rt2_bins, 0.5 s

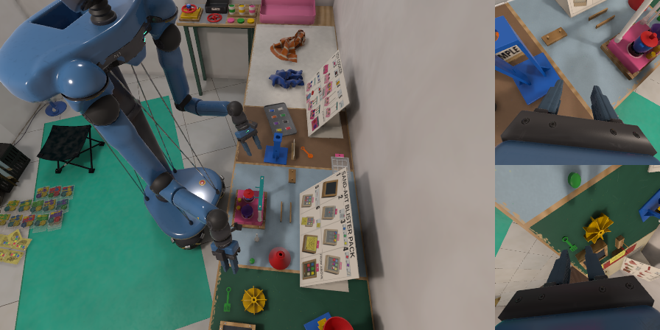R 611 -443 116, 35 -45 -82, 93 6 36, 30. L 503 117 104, 55 -34 -77, -53 -85 0, 54. Base. Camera 779 -629 1191, -21 50 -84, 94 35 -3

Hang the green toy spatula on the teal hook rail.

0 139 65 89 69 187 152 173 128 128 128 128 128 128 109 128 128 128
